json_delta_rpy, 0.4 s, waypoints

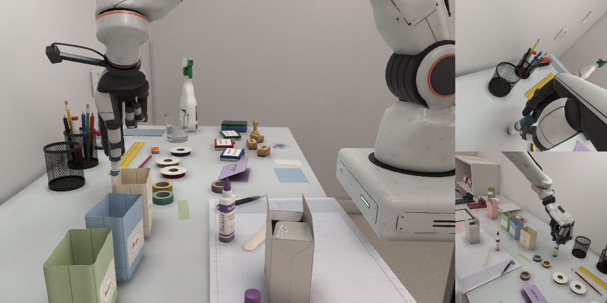R 679 -44 110, 0 0 -100, 37 -93 0, 16, tips 22 46 177, 34 84 178, 9 81 178, -14 57 86, -30 57 77. Camera 419 728 340, 2 -96 -29, -100 -3 1

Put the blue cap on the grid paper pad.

{"arm": {"position": {"x": -0.4, "y": 0.1, "z": 17.2}, "rotation": {"roll": 0.0, "pitch": 0.1, "yaw": 0.0}, "grip": 0.01, "thumb": {"thumb_x": 0.1, "thumb_y": 6.2, "thumb_z": -1.4}, "index": {"index_x": -0.6, "index_y": -3.5, "index_z": -1.1}, "middle": {"middle_x": -0.1, "middle_y": -2.6, "middle_z": -1.0}, "ring": {"ring_x": -1.0, "ring_y": 1.5, "ring_z": -4.3}, "little": {"little_x": -0.4, "little_y": 1.6, "little_z": -4.1}}}
